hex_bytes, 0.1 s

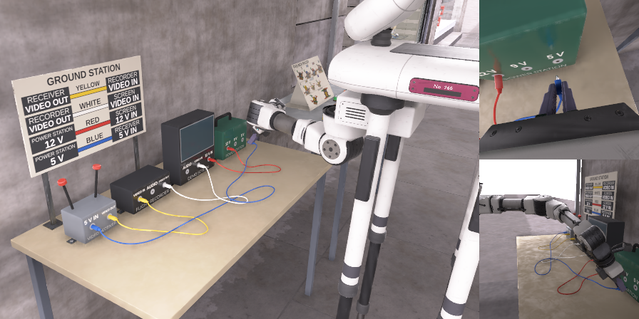R 74 727 1850, -46 84 28, 53 0 85, 12. Base. Camera 785, 1 41 91, 100 -2 0

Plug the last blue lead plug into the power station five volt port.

846820827809811806FFA800800800
